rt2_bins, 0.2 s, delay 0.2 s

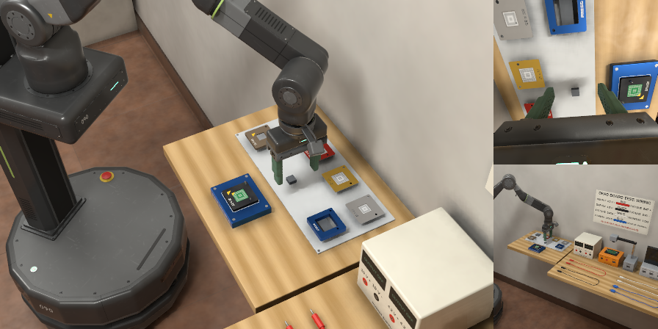R 702 -70 65, 0 0 -100, -64 -77 1, 72. Camera 1037 -925 1054, -32 61 -72, 91 41 -5

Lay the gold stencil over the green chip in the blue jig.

0 149 144 122 128 128 128 89
